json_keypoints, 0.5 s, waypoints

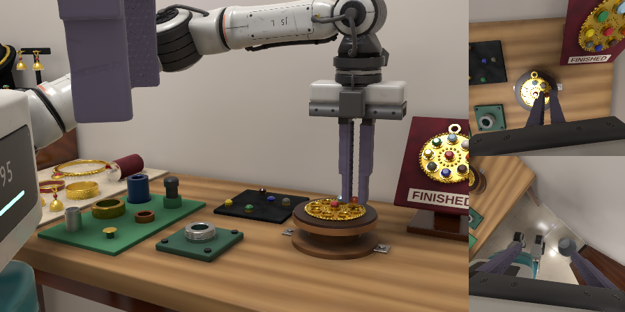R 309 -208 303, 0 0 -100, 0 -100 0, 128. L 566 221 81, 0 0 -100, 88 -47 0, 12. Base. Camera 357 -511 331, 4 97 -24, 100 -5 -3
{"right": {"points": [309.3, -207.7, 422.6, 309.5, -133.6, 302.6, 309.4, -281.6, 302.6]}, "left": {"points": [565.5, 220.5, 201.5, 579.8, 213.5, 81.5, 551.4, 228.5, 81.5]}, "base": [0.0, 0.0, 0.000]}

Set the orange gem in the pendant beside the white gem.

{"right": {"points": [309.3, -207.9, 422.5, 309.4, -133.8, 302.6, 309.3, -281.8, 302.5]}, "left": {"points": [565.4, 220.6, 196.8, 574.6, 216.2, 76.8, 556.9, 225.5, 76.8]}, "base": [-0.1, -0.1, 0.000]}
